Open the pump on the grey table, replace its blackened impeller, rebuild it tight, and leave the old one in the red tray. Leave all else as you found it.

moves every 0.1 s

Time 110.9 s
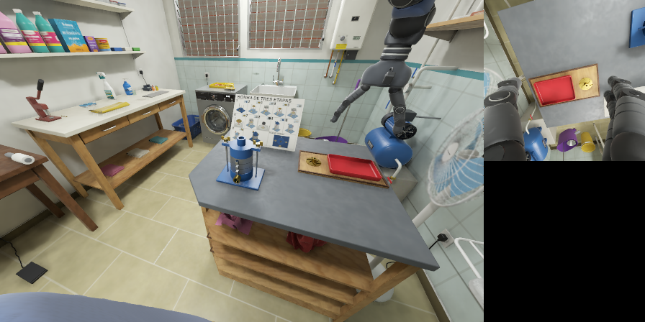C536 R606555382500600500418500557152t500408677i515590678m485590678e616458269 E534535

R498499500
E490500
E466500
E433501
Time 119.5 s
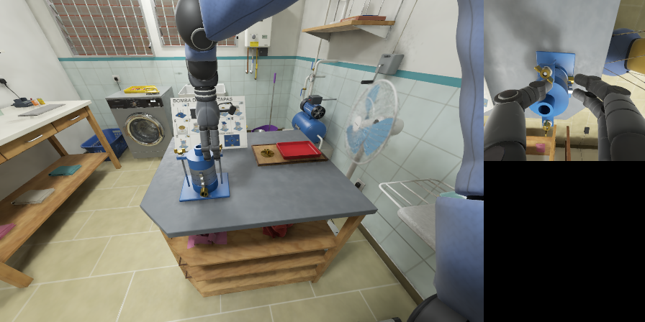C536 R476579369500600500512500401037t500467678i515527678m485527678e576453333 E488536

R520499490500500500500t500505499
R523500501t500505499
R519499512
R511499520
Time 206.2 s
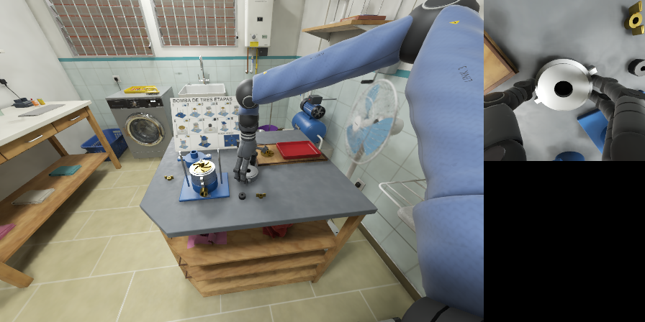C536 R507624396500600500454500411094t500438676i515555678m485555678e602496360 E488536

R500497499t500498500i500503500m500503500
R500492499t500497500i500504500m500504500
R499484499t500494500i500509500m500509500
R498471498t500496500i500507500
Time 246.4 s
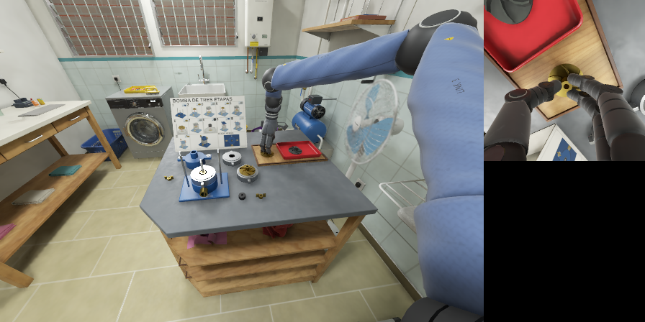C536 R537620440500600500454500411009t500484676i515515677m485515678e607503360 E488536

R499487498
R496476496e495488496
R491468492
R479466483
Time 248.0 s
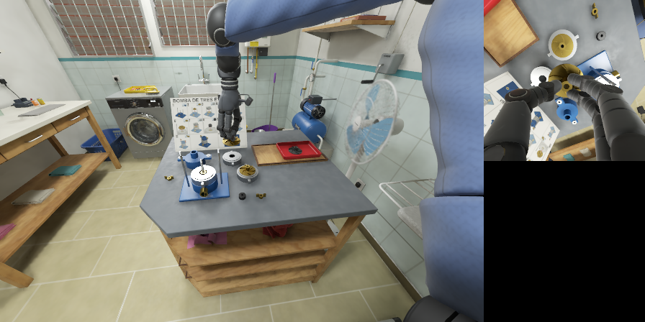C536 R488577400500600501453501411009t500484676i515515678m485515678e586472349 E488536

R462477467e472476486
R461482466e474486493
R461491466e476495500
R462500468499500500500e476500505
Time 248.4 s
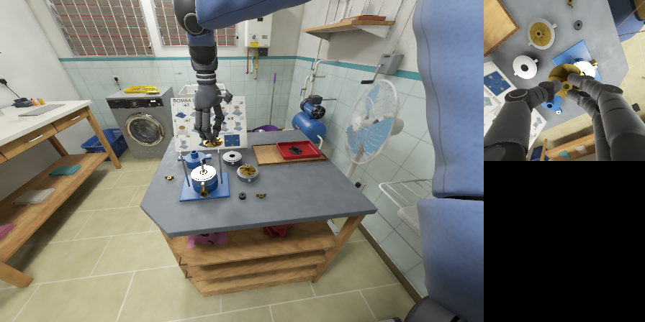C536 R472572386500600501454501411009t500484676i515515678m485515678e575464344 E488536

R465508471e477504508
R474516478e483509510
R483521485e490513512
R492518492e496512511
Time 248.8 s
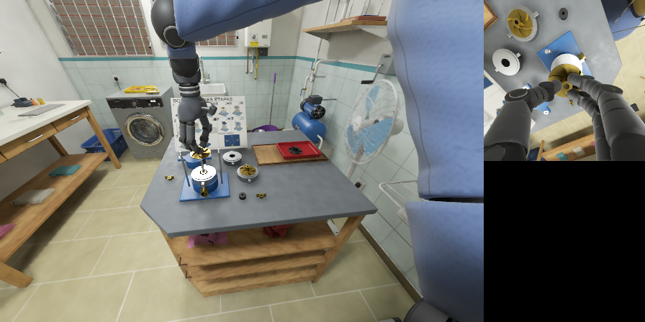C536 R462580378501600500454500411009t500484676i515515678m485515678e566466348 E488536

R497511497
R499504499
hold
hold
hold
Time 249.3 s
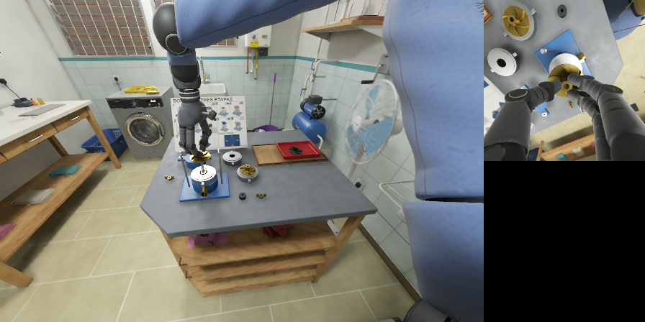C536 R462582378500600500454500411009t500484676i515515678m485515678e566468349 E488536

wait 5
R500499498
hold
hold
Rt500508498i500493498m500492497
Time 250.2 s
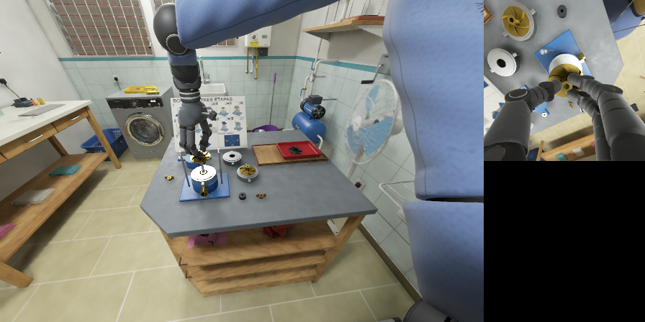C536 R462582378500600500454500411009t500484676i515515678m485515678e566468349 E488536

hold
hold
R499501499
R499503499501500500500
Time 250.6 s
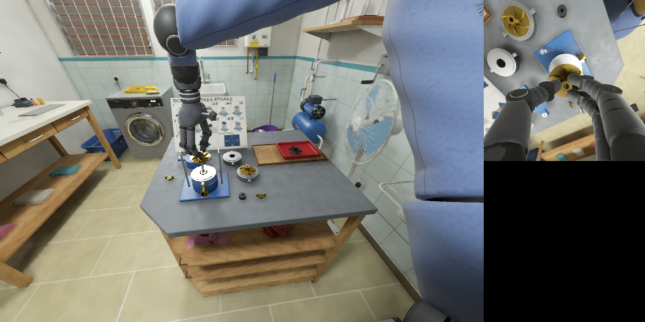C536 R462583378500600500454500411009t500484677i515515678m485515678e566468350 E488536

R500505499
R500505499
R499505499
R499504498
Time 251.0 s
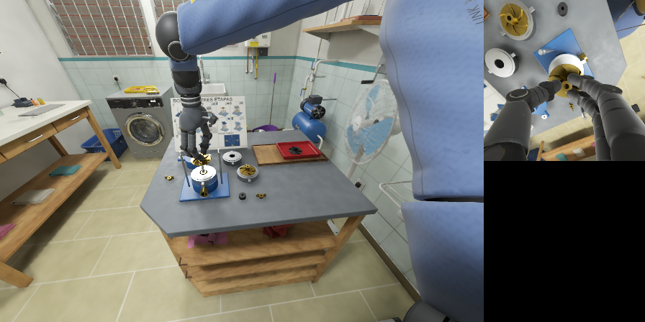C536 R462586378500600501454501411009t500484677i515515678m485515678e566470351 E488536

R499501498
hold
hold
R499505499
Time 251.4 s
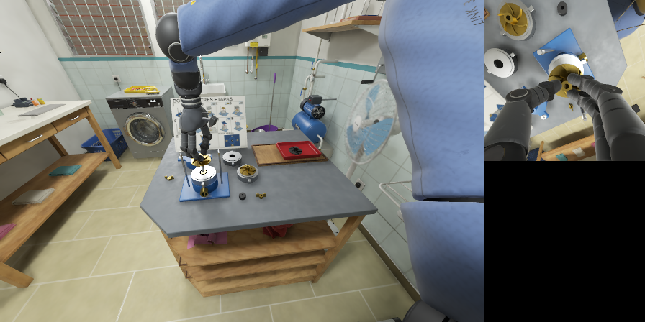C536 R462586378500600501454501411009t500484677i515515678m485515678e566470351 E488536

R499512499
R499520499
R499525499e496513510
R499522499
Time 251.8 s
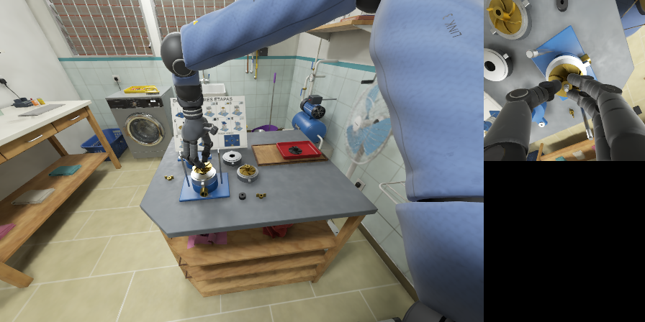C536 R462596378500600501454501411008t500484677i515515678m485515678e565474354 E488536

R499516499
R499510499
R499506499
R499502499
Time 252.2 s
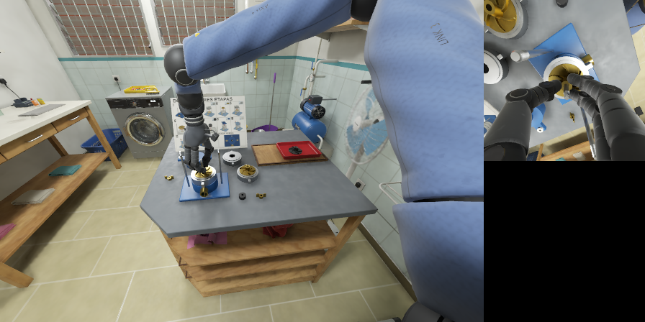C536 R462600378500600501454501411008t500484677i515514678m485515678e564477357 E488536

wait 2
Rt500504498i500497499m500496499
R499498499t500499500i500499500m500499500
R499497499t500498500i500502500m500502500
R499496499t500498500i500503500m500503500
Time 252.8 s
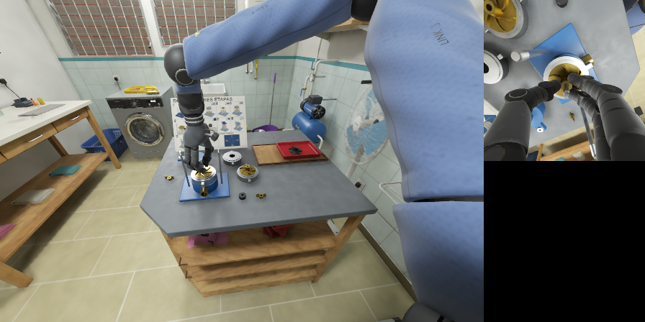C536 R462600378500600501454501411011t500482677i515516678m485516678e564477357 E488536

R499491499t500497500i500504500m500504500
R499484499t500492500i500508500m500508500
R499472498t500485500i500516500m500515500e502487490
R500462498t500479500i500522500m500522500e502481485
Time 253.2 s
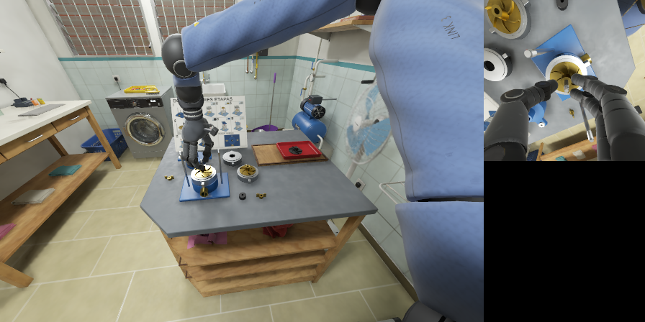C536 R462594378500600501454501411027t500474677i515524678m485524678e565474354 E488536

R501454501t500475500i500526500m500527500e503479483
R503453506t500473500i500527500m500528500e503480483
R510465520t500474500i500525500m500526500
R517481534t500483499
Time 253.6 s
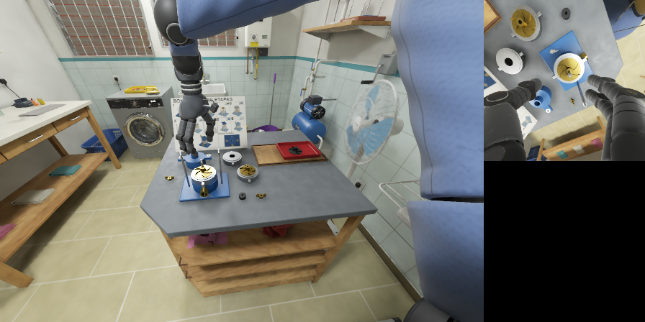C536 R464576382500600501454501411090t500443678i515555679m485556679e568465347 E488536

R522494543i500509499
R523502545
R522510543500501499500e503510508
R521517540e501512510
